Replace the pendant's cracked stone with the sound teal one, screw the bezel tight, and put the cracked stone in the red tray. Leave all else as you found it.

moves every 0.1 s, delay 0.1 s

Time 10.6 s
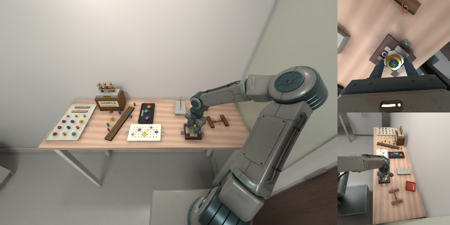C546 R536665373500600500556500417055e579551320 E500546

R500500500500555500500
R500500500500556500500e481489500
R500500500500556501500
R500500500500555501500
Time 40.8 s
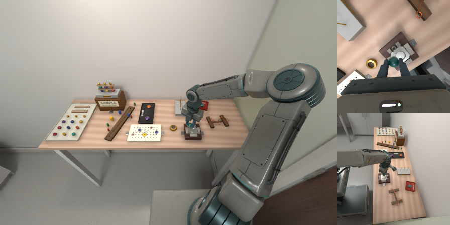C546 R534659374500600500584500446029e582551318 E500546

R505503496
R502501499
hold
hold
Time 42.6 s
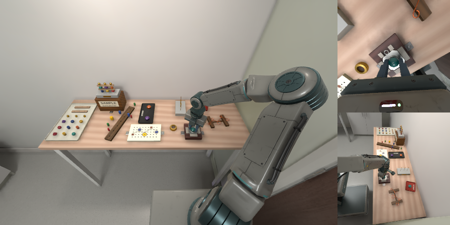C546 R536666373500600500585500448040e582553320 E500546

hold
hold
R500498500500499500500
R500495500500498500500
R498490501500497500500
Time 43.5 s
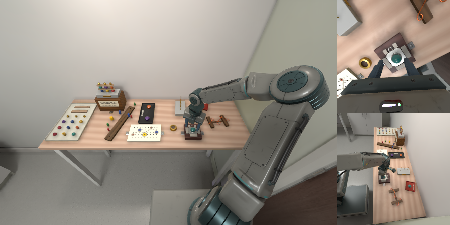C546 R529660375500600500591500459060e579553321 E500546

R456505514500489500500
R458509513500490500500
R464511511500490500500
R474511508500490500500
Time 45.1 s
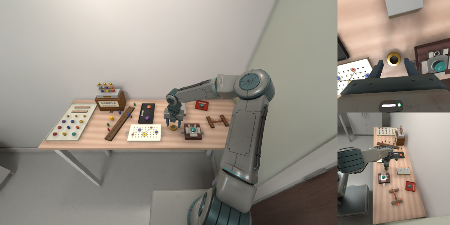C546 R507670382500600500599500485060e568565338 E500546

R500512500
R499507500
hold
hold
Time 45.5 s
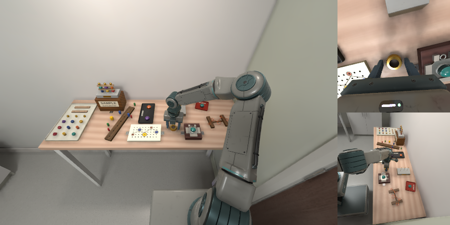C546 R507673382500600500599500485060e567567340 E500546

R501500500501500500469
hold
hold
hold
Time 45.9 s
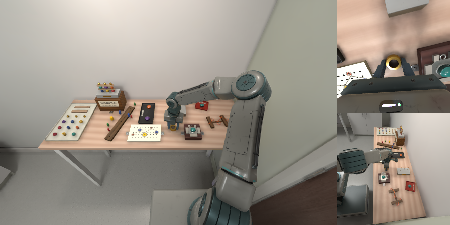C546 R507673382500600500599500485043e567566339 E500546

R500499500
R500496500
R500492499
R502485499e506495494
R506479498500501500500
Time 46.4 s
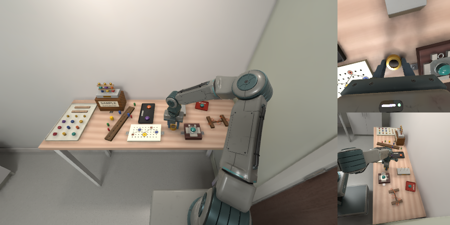C546 R507670382500600501599500485043e568565338 E500546

R519477494
R532479489499501500500
R542482486
R544484486500501500500
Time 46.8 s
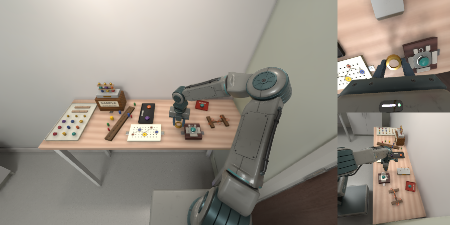C546 R522660377500600500599500483043e577557328 E500546

R541489487500502500500
R535493488
R525498492500501500500
R515501495500501500500
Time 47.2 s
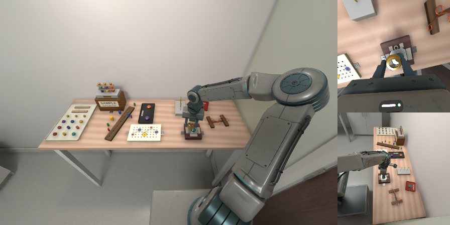C546 R534658373500600500598500481043e585553317 E500546

R508502498
Re504503500
hold
hold
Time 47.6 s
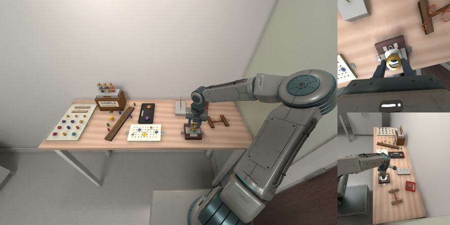C546 R536658373500600500598500481043e586553316 E500546

R500503500
R500506500500499500500
R500510500500498500500
R500514500500497500500
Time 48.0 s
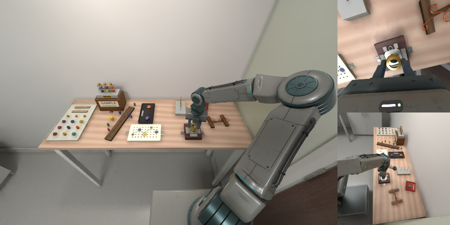C546 R537661373500600500598500482043e587555318 E500546

R500514500
R500512500500498500500
R500507500
R500503500500501500500
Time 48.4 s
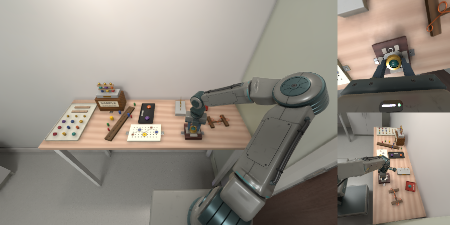C546 R537665373500600500599500485043e587557320 E500546

R500502500500508500500
R500502500500517500500
R500502500500530500500
R500502500500541501500
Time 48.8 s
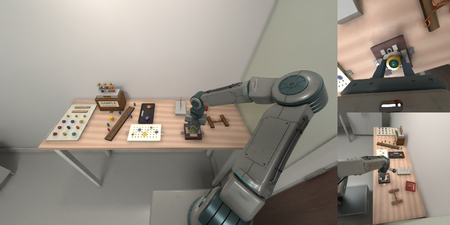C546 R536665373500600500589500454043e584555320 E500546

R500502500500549501500e484488499
R500502500500554500500
R499502500500556500500
R499502500500556501500
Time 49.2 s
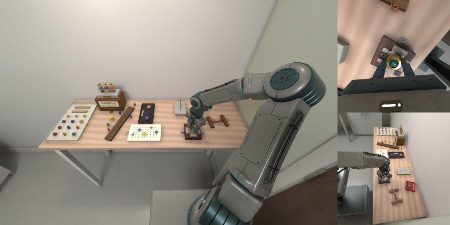C546 R536665373500600500540500408043e575549320 E500546

R500502500500555501500e481490500
R500502500500555500500
R500502500500556500500
R500502501500556500500
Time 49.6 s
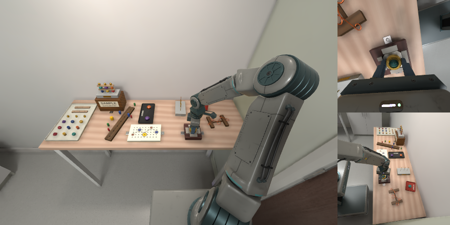C546 R537666373500600500451500413043e566544319 E500546

R500502501500556500500
R500502501500556500500e481495500
R500502500500556500500
R500502500500556501500
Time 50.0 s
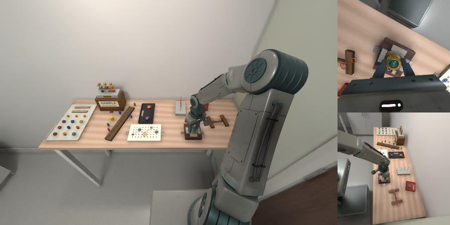C546 R536665373500600500406500467043e558541319 E500546

R500502500500555500500
R500502500500555500500
R500502500500556501500
R500502500500556500500
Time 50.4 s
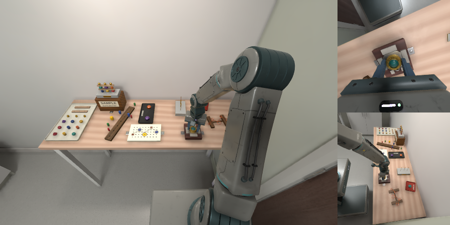C546 R536665373500600500416500555043e549539319 E500546

R500502500500556500500e484499501
R500502500500556501500
R501502500500556500500
R500502500501556500500
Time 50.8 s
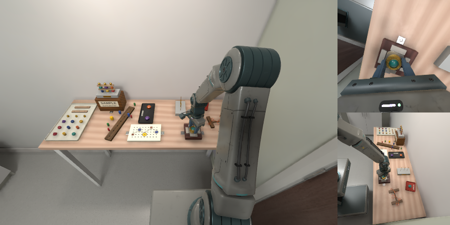C546 R537665373500600500483500599043e542538318 E500546

R500502500501556500500
R500502500500555500500
R500502500500555500500
R500502500500555500500
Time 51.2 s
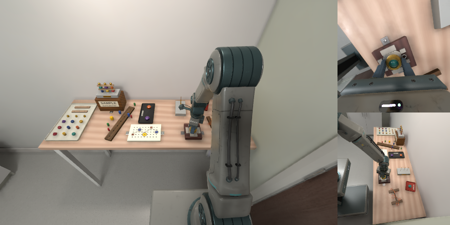C546 R536665373500600500560500580043e533538318 E500546

R500502499501553500500e486501501
R500502499501548500500
R500502500500536500500
R500502500500524500512
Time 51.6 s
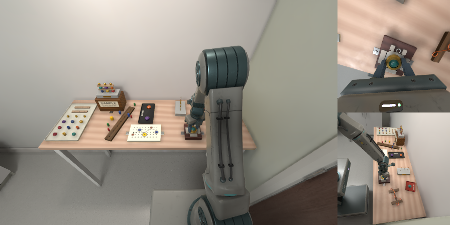C546 R536666373500600500595500531043e528539319 E500546

R500502499500513500500
hold
hold
hold
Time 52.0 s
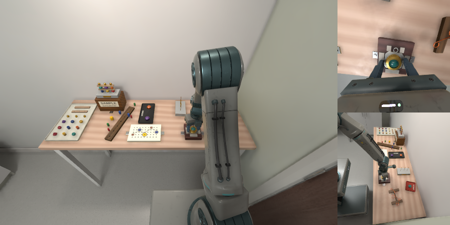C546 R536666373500600500597500524056e527539319 E500546

hold
R500499501500493500500
R500498501500483500500
R500498500500470500500
R500499500500460500500
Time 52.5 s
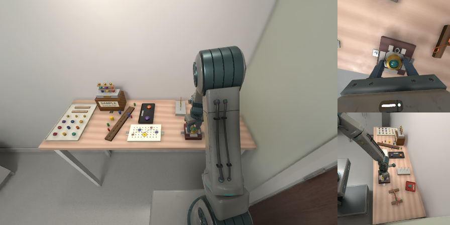C546 R536666373500600500584500554056e529539318 E500546

R500500500500453500500
R500500500500449500500
R500500500500447500500
R500500500500447500500e520500499
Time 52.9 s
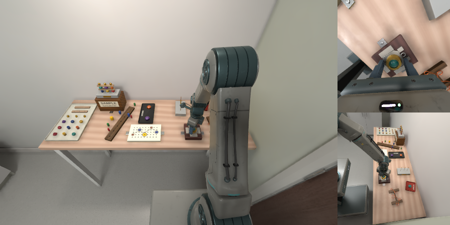C546 R536666373500600500533500594056e535538318 E500546

R500500500500447500500
R501500500500447500500
R500500500500447500500
R500500500500448500500
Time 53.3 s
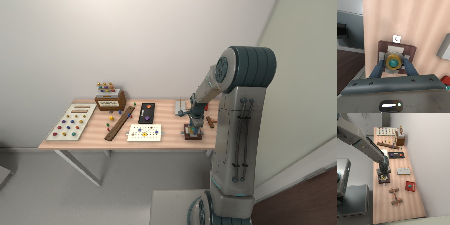C546 R536665373500600500456500590056e543538318 E500546

R500500499500448500500
R500500499500447500500
R500500500500447500500
R500500501500447500500e521504502
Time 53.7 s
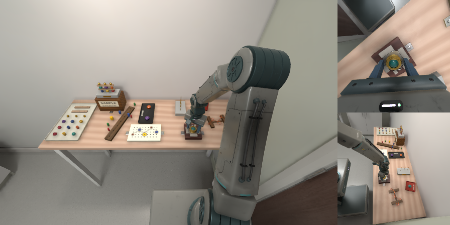C546 R536665373500600500405500532056e550539318 E500546

R500500500500447500500
R500500500500447500500
R500500500500447499500
R500500500500447499500
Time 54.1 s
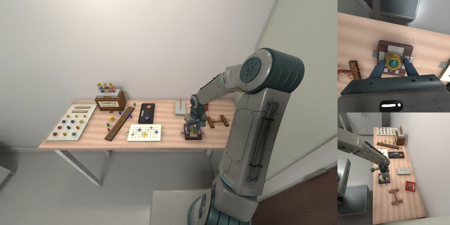C546 R536665373500600500416500445056e558541319 E500546

R500500500500448500500e522508501
R500500500500448500500
R501500500500447500500
R500500500500447500500
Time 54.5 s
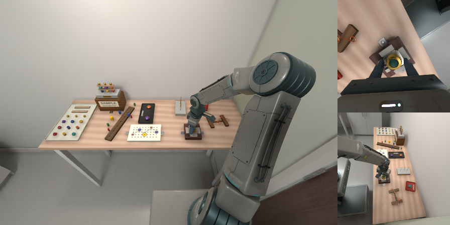C546 R536665373500600500470500405056e567544319 E500546

R500500500500447500500
R500500500500447500500
R500501500500447500500e523514501
R500500500500448500500
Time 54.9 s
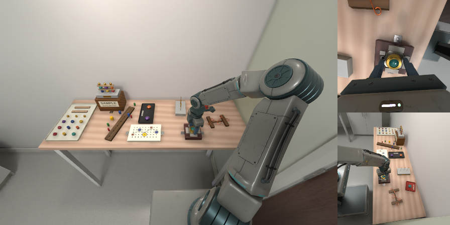C546 R536665373500600500556500417056e577549320 E500546

R500500500500451500500
R500500500501455500500
R500500500501466500500
R500500499500477500500e511508501
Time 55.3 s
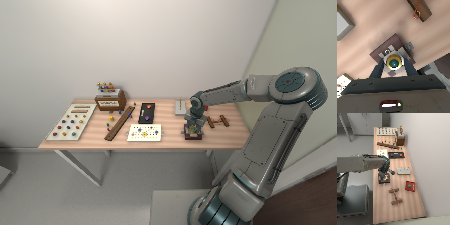C546 R536665373500600500592500462056e583554320 E500546

R499500500500488500500
R500500500
hold
R500500500500501500473
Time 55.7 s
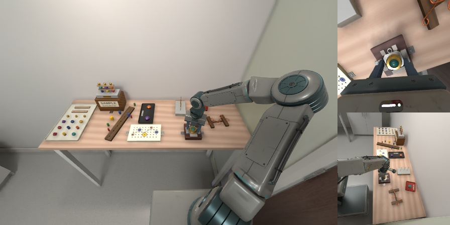C546 R536665373500600500595500468056e585555320 E500546

hold
hold
hold
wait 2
R500501500500508500500
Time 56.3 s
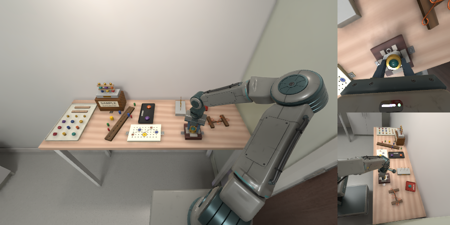C546 R536665373500600500595500468043e585555320 E500546

R500501500500518500500
R500501500500531500500
R500501500500542500500
R500501499499550500500
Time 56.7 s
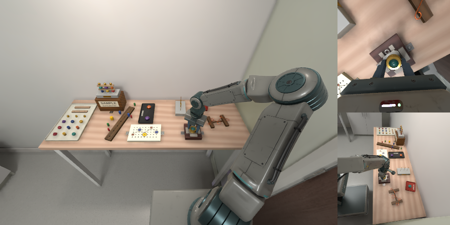C546 R536665373500600500573500431043e580552320 E500546

R500501499500554501500e481489499
R500501500500555501500
R500501500500556501500
R500501500500556500500
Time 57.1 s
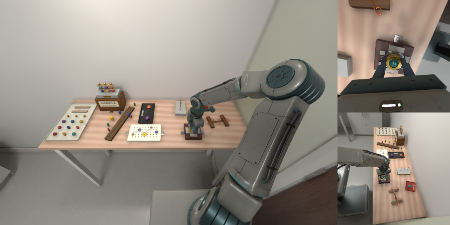C546 R536665373500600500510500401043e571546319 E500546

R499501500500556500500
R500501500500555501500
R500501500500555501500
R499501500500556500500e482495500
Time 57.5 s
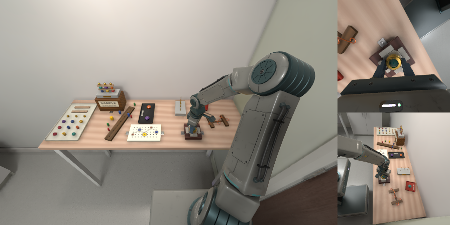C546 R537665373500600500433500426043e561542319 E500546

R499501500500556500500
R499501500500555501500
R500501500500555501500
R500501500500556501500
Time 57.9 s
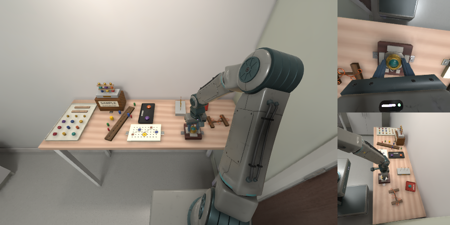C546 R537665373500600500400500510043e553540318 E500546

R500501500500556501500
R499501500500556500500
R499501500500556500500
R499501500501555500500
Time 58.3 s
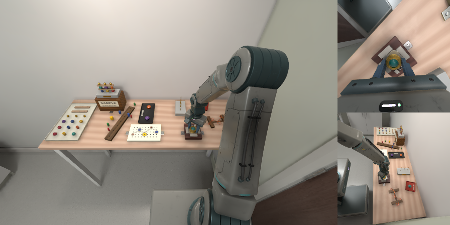C546 R536665373500600500441501581043e544538318 E500546

R500501500501555500500e486499500
R500501500500555501500
R500501500500556501500
R500501500501556500500
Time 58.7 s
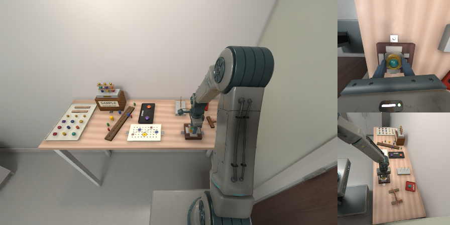C546 R536665373500600499509501600043e538538318 E500546

R500501500501556500500
R500501500500555500500
R500501500500555500500
R500501500500552500500
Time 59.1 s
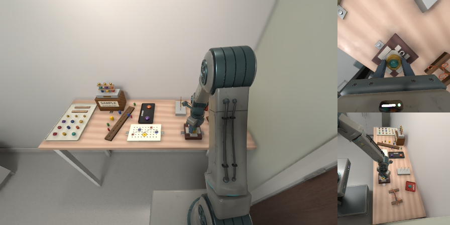C546 R536665373500600500580500560043e529539318 E500546

R500501500500547500500
R500501500500536499500
R500501500500524499513e482503500
R500501500500512500500
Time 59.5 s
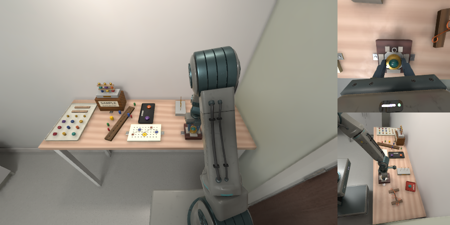C546 R536665373500600500600500499056e522540318 E500546

hold
hold
hold
hold
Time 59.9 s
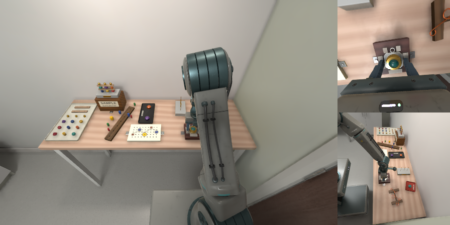C546 R536666373500600500600500496056e521540318 E500546

R500499500501492499500e493500499
R500499500501482499500
R499499500500470500500
R500500500499460500500
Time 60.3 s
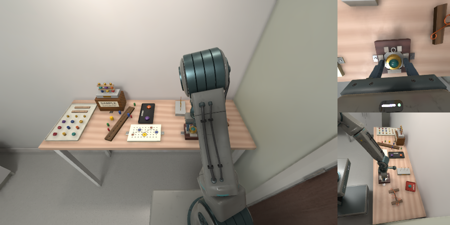C546 R536666373500600500598500521056e522540318 E500546

R500500500500452500500
R499500500500448500500
R500500500500447500500
R501500500500447500500
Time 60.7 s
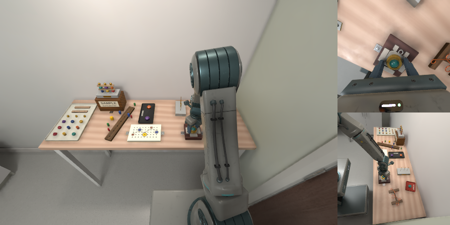C546 R536666373500600500557500582056e528539318 E500546

R500500500500446500500
R500500500500446500500
R500500500499447500500
R500500500499447499500
